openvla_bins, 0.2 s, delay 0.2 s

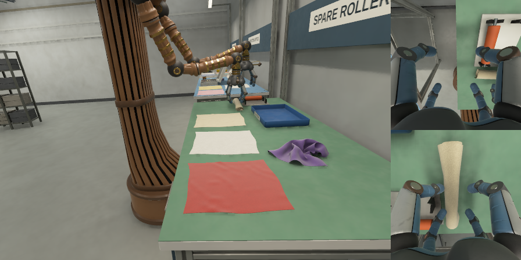R 293 -219 1458, 6 94 34, -65 -22 73, 83, tips 0 -51 179, 51 0 179, 0 51 179, -51 0 179. L 404 -373 1624, 7 94 35, 65 22 -73, 130, tips 0 75 179, 74 0 179, 0 -74 179, -74 0 179. Base. Camera 1186, -7 -94 -34

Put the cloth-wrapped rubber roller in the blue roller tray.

130 131 128 130 129 127 108 128 128 128 128 128 128 128 128 128 128 128 128 128 128 128 128 128 128 170 128 128 128 128 128 128 128 128 128 128 128 128 128 128 128
